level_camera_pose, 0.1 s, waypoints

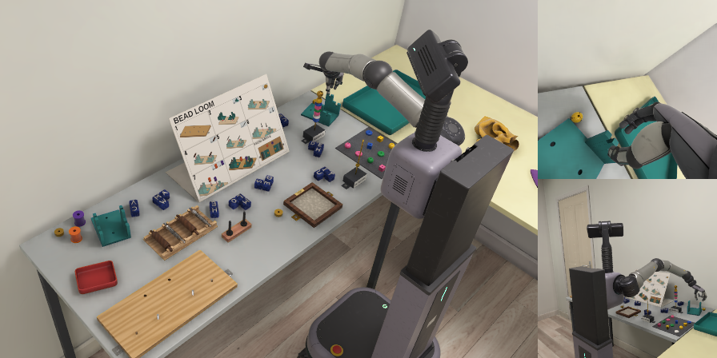R 327 1298 1917, 0 100 0, 52 0 85, 30, tips 13 17 105, 20 59 105, 5 61 105, -8 34 56. Base. Camera 2210, 4 68 73, 100 -7 0
R582825729500600500552500585030t500500500i500500500m500500500r500500500 B500500500

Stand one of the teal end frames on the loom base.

R582825729500600500551500586011t501518495i499490497m500491497r500500498 B499500500
